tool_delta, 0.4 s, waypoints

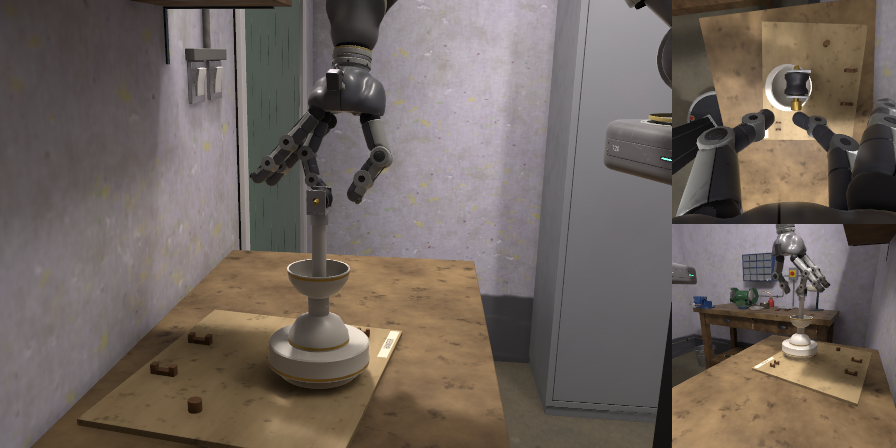R 7 191 1001, -9 96 -28, -95 0 30, 24, tips 0 -25 175, 30 118 163, 0 22 178, -30 121 160. Camera 482, 0 24 97, 100 -1 0

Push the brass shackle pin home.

R506492503501500500501t500499500i500507494m500501500r500503497
